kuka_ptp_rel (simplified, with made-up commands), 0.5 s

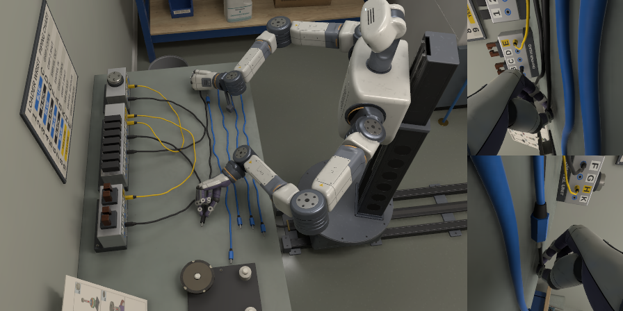R joints 77 16 -86 87 9 -92 27, 688 -101 11, 39 -75 -54, 91 41 10, 0, tips 14 38 124, 16 58 126, 6 44 68, -10 40 59, -21 40 54. L joints 105 67 -124 118 19 -90 48, 533 474 10, 2 84 -54, -99 -4 -10, 0, tips 13 -39 124, 16 -58 126, 6 -44 68, -10 -40 60, -21 -40 54. Torso joints 520. Base. Camera 297 1123 1322, 12 -56 -82, -98 -18 -2

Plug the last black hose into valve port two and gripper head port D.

R: PTP_REL {A1 1.41, A2 0.91, A3 1.20, A4 2.39, A5 1.07, A6 -1.12, A7 -1.62}
R: SET_thumb({thumb_x -0.4, thumb_y -1.2, thumb_z 0.8})
R: SET_index({index_x -0.2, index_y 1.3, index_z 0.3})
R: SET_middle({middle_x 0.1, middle_y 0.6, middle_z -3.8})
R: SET_ring({ring_x -0.9, ring_y 1.6, ring_z -2.1})
R: SET_little({little_x -0.4, little_y 1.4, little_z -2.3})
L: PTP_REL {A1 2.18, A2 1.45, A3 1.46, A4 1.99, A5 1.39, A6 -1.15, A7 -2.88}
L: SET_thumb({thumb_x -0.1, thumb_y 5.7, thumb_z 2.6})
L: SET_index({index_x -0.6, index_y -5.8, index_z 2.3})
L: SET_middle({middle_x 0.1, middle_y -1.2, middle_z -3.3})
L: SET_ring({ring_x 0.1, ring_y -1.5, ring_z -2.8})
L: SET_little({little_x -0.7, little_y -1.6, little_z -3.2})
